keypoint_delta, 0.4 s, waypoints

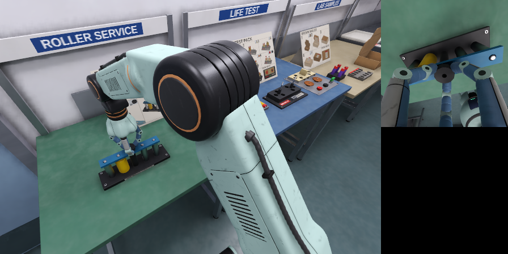R -219 489 418, 0 100 0, 97 0 -24, 29, tips 0 -23 145, 20 9 146, -17 15 146. Base. Camera 605, 0 68 73, 100 0 0

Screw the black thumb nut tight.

R500500500483500505515500495t500491500i507506500m490503500 B500500500
